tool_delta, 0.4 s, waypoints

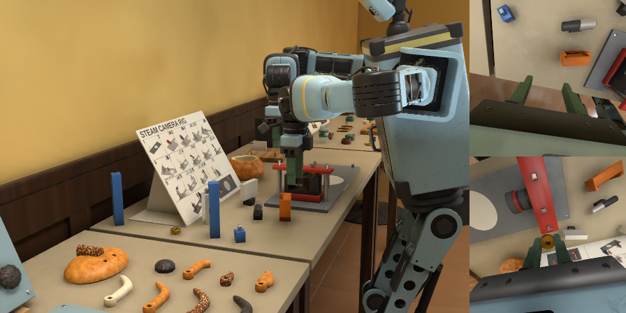R 131 341 1674, 0 100 0, -41 -1 -91, 25. L 156 378 1402, 1 100 0, 38 0 92, 59. Base. Camera 1376, 0 22 97, 100 2 0

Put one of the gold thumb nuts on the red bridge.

R505505499500500498475 L500500500
